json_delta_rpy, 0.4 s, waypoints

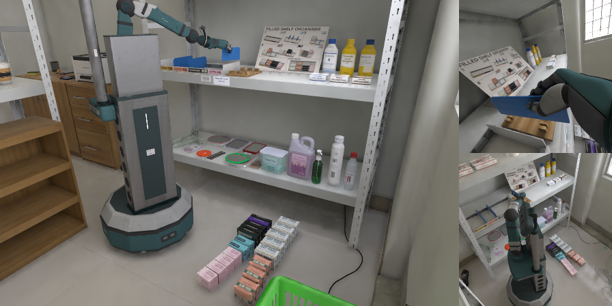R -105 -569 1084, 30 -80 -51, -92 -38 6, 0, tips 15 39 124, 23 53 125, 6 52 125. Base. Camera -1636 556 1253, 74 -54 -40, -60 -80 -1

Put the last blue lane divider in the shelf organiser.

{"arm": {"position": {"x": -0.4, "y": 3.6, "z": -6.1}, "thumb": {"thumb_x": 1.2, "thumb_y": 11.0, "thumb_z": -3.9}, "index": {"index_x": -0.5, "index_y": -5.7, "index_z": -2.0}, "middle": {"middle_x": -0.5, "middle_y": -5.8, "middle_z": -2.8}}, "base": {"forward": 0.1, "left": 0.0, "turn_left": 0.0}}
